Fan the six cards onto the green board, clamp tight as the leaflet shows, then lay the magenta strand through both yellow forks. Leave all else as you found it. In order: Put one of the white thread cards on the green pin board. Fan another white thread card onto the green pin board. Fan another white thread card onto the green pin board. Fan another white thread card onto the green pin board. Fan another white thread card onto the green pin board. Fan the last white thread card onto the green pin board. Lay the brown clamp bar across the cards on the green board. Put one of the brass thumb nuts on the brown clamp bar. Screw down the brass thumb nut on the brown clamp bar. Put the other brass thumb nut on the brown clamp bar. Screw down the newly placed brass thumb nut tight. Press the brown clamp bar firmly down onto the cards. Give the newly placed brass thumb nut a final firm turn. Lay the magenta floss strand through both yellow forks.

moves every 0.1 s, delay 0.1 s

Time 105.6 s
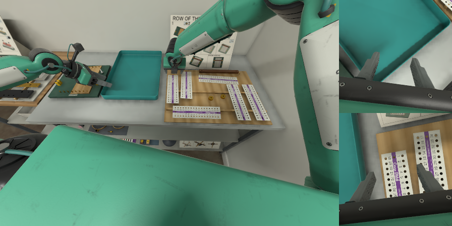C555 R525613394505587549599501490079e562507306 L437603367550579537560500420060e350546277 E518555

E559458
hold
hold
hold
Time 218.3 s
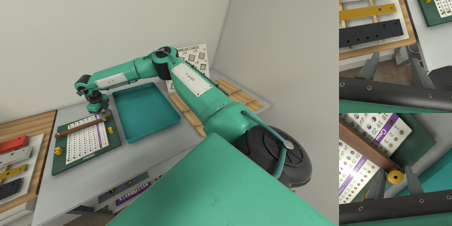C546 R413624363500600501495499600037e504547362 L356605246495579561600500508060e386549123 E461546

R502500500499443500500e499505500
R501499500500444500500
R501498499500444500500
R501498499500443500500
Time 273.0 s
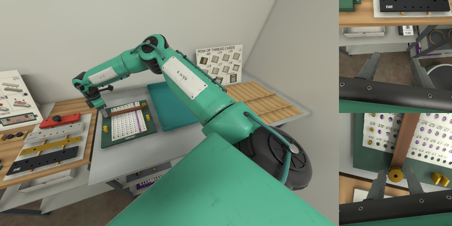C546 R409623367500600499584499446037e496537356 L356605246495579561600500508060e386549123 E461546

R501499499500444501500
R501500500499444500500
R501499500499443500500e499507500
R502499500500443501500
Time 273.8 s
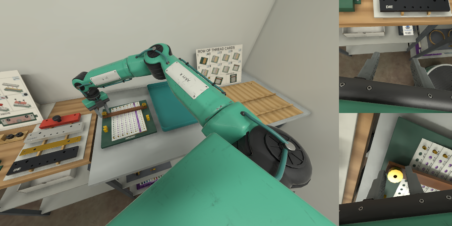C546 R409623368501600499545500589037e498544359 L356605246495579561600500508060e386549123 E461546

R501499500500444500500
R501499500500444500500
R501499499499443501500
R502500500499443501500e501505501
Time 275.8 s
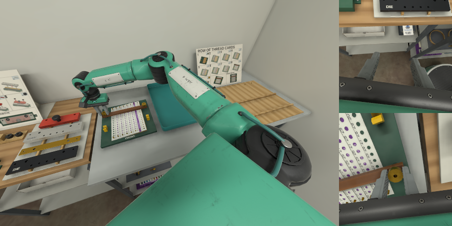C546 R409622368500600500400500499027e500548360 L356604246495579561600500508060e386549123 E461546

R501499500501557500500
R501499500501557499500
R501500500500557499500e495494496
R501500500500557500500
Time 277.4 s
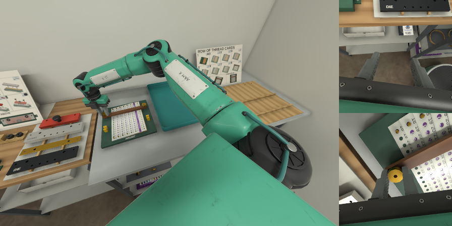C546 R409623367500600499598500481025e497539357 L356605246495579561600500508060e386549123 E461546

R502500500500557499500
R502500500500557499500e492490492
R502500501500549499512
R502500500500510499500
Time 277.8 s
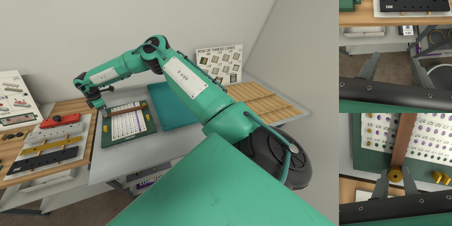C546 R409623367499600499552500415025e495534355 L356605246495579561600500508060e386549123 E461546

R502499500500468499500
R502499500500448500500
R501499500499443501500
R501498499499443501500
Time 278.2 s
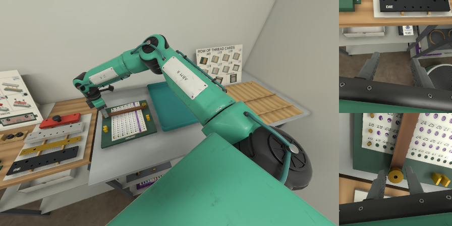C546 R409623368500600499583499445037e496538356 L356605246495579561600500508060e386549123 E461546

R501499500500444501500
R501499500500443500500
R501499500500443500500
R501499499499444501500
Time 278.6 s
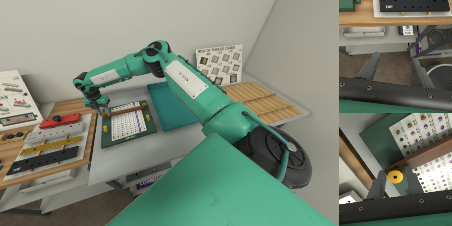C546 R409623367501600499597499525037e497542358 L356605246495579561600500508060e386549123 E461546

R501499500499444501500e500507501
R502499500500443501500
R501499500500443501500
R501499500499443500500
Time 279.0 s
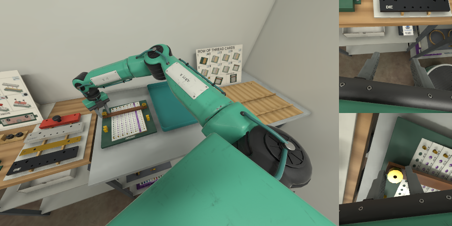C546 R409623368501600500546500589037e498544359 L356605246495579561600500508060e386549123 E461546

R501499500499444500500
R502499500499444501500
R502499500500443501500
R501499500500443501500e500504500
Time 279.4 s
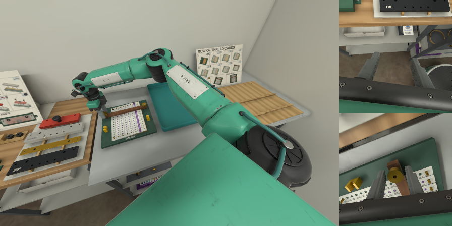C546 R409623368501600500465501594037e499548360 L356605246495579561600500508060e386549123 E461546

R501499499499443501500
R501499499499443500500
R501499500500443500500
R501499500500444501500
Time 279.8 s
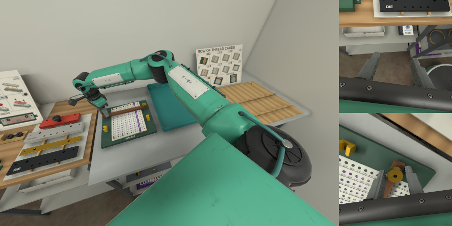C546 R409623368501600500407501536037e500549360 L356605246495579561600500508060e386549123 E461546

R501500499499444501500
R501499499499443500500e498505499
R501499500500443500500
R501499500500443501500
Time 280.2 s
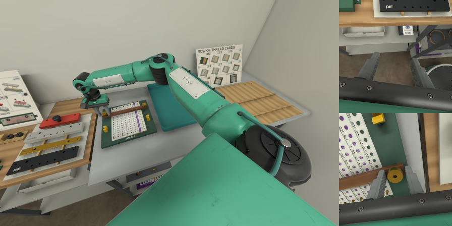C546 R409623367500600500410500455037e500551361 L356605246495579561600500508060e386549123 E461546

R502499500499447500500
R502499500500467500500
R501499499500488500500
hold
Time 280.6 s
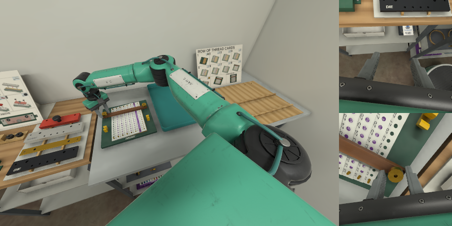C546 R409623367500600500452500412037e501553361 L356605246495579561600500508060e386549123 E461546

hold
R502499500500523500478
R502499500501546500500e497495498
R501499500501556500500
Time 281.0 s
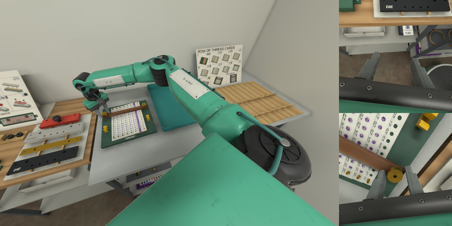C546 R409623367500600500434500425027e500552361 L356605246495579561600500508060e386549123 E461546

R501499500501557500500
R501499500500556500500
R501499500500556500500
R501499500501557499500e496494496
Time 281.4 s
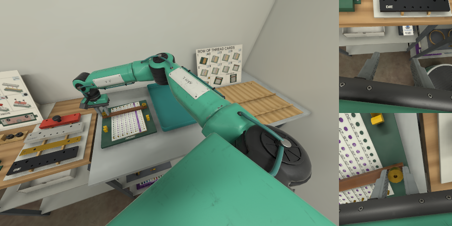C546 R409623368500600500400500498027e500550361 L356605246495579561600500508060e386549123 E461546

R501499500501557499500
R501499500501556499500
R501499500501556500500
R501499500501557500500
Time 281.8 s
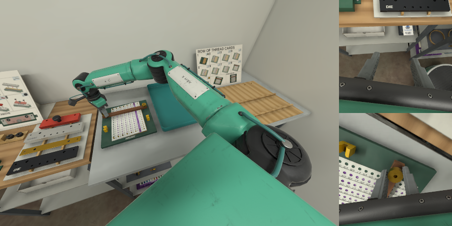C546 R409623368501600500431501573027e499548360 L356605246495579561600500508060e386549123 E461546

R501499500500557500500e496495497
R501499500501556500500
R501499500501556500500
R501499500501556500500
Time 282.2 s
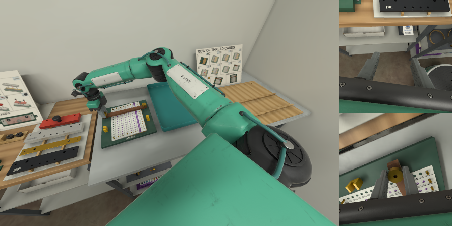C546 R409623367501600500508500600027e498545359 L356605246495579561600500508060e386549123 E461546

R501499500501556499500
R501500500501557499500
R501500500501557500500e495493496
R501500500501556500500
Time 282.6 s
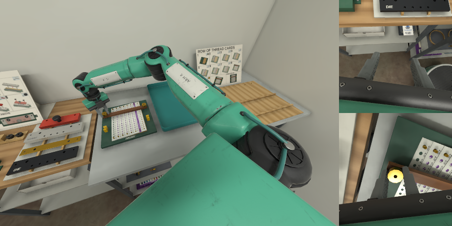C546 R409623367501600499579500561027e498543358 L356605246495579561600500508060e386549123 E461546

R502500500501556499500
R502500500501557499500
R502500500501557499500
R502500500500556499500
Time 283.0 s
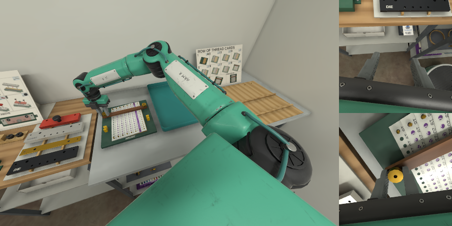C546 R409623367500600499598500482027e497539357 L356605246495579561600500508060e386549123 E461546

R502500500500556499500e493491493
R502500500500557499500
R502500500501549499510
R502500500500510499500
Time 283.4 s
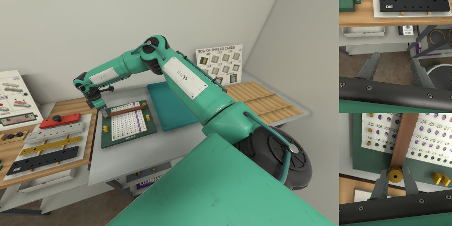C546 R409623368499600499554499416027e495535355 L356605246495579561600500508060e386549123 E461546

R502500500500468500500
R501499501499447500500
R501498500499443500500
R501498499500443501500
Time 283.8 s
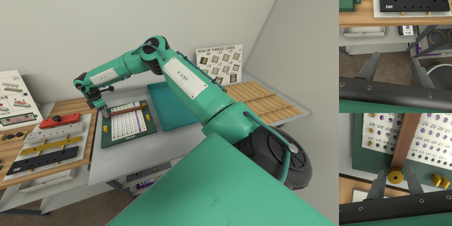C546 R409624368501600499585499447038e496539356 L356605246495579561600500508060e386549123 E461546

R502499499500443501500
R503499499499443500500
R502499500499444500500
R501499500500444501500e499507501
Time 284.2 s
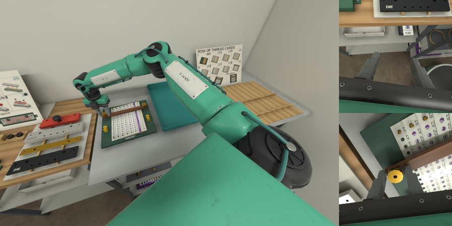C546 R409624367502600499596499528037e497542358 L356605246495579561600500508060e386549123 E461546

R501499500500443501500
R501499500499443501500
R502499500499444501500
R502499500499444501500
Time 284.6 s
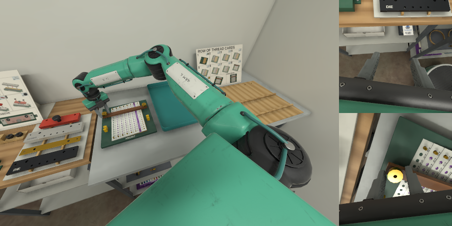C546 R409623368501600499544500590037e499545359 L356605246495579561600500508060e386549123 E461546

R501499500500443501500e499504500
R501499500500443501500
R501499499500443500500
R502500499499443500500
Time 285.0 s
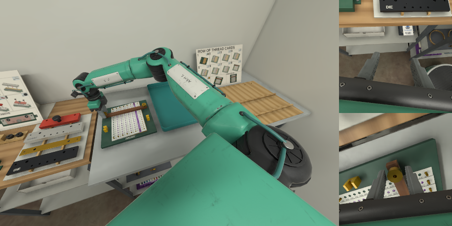C546 R409623368501600500463500593037e499547360 L356605246495579561600500508060e386549123 E461546

R501499500499443501500
R501499500500443501500
R501499500500443500500
R502499500499444500500
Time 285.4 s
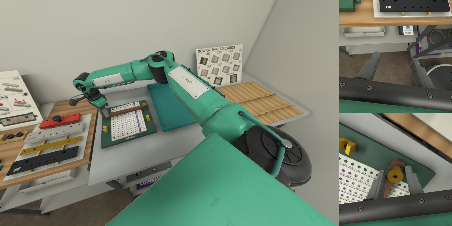C546 R409624367501600500406500534037e500550361 L356605246495579561600500508060e386549123 E461546

R501499500499444501500e499504500
R501499500500443501500
R501499500500443501500
R502499499500444500500
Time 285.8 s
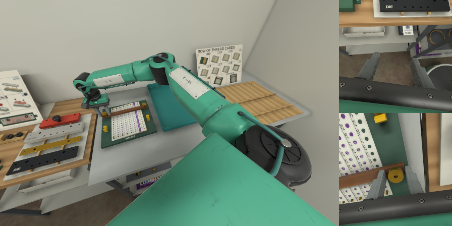C546 R409623368500600500412500453037e501551361 L356605246495579561600500508060e386549123 E461546

R502499500500451500478
R502499500500490500500
R502499500500532500500
R502499500500553500500e496496498
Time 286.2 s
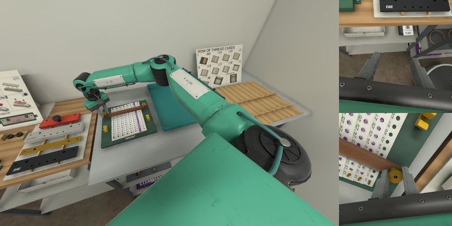C546 R409623367500600500436500423025e501552361 L356605246495579561600500508060e386549123 E461546

R502499501500557499500
R502499501500557499500
R502500501501557499500
R502500501501557499500
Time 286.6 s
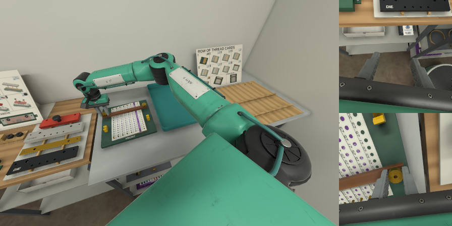C546 R409623367500600499400500495025e500550361 L356605246495579561600500508060e386549123 E461546

R502500501501557499500e495493496
R503500501501558499500
R503500501501558499500
R503500501501557499500
